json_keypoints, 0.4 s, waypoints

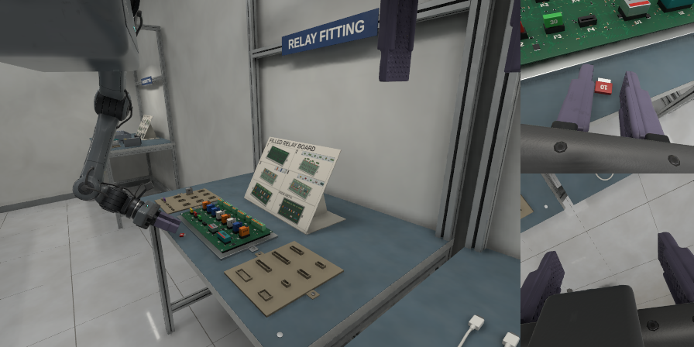R 329 -360 462, 0 0 -100, 0 -100 0, 94. L 112 362 34, 83 -22 -51, -25 -97 1, 28. Base. Camera 115 -525 443, 31 91 -28, 94 -34 -4
{"right": {"points": [329.1, -360.0, 582.3, 329.1, -303.0, 462.3, 329.1, -417.0, 462.3]}, "left": {"points": [12.1, 387.8, 94.7, 106.1, 338.4, 33.9, 118.1, 384.7, 33.7]}, "base": [0.0, 0.0, 0.000]}

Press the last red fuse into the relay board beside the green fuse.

{"right": {"points": [329.3, -359.6, 582.0, 329.3, -302.6, 462.1, 329.3, -416.6, 462.0]}, "left": {"points": [12.8, 387.3, 92.1, 107.2, 338.1, 31.8, 119.1, 384.5, 31.6]}, "base": [0.3, -0.4, 0.000]}
